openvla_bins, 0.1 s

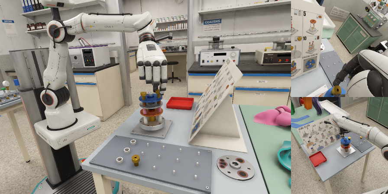R 53 -32 678, 7 94 33, 15 31 -94, 4, tips 13 47 177, 30 84 179, 10 62 99, -14 59 89, -31 57 80. Base. Camera 373, -7 -94 -33

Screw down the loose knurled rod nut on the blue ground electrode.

128 128 128 128 128 128 0 129 128 128 127 128 128 128 128 128 128 128 128 128 128 128 128 128 128
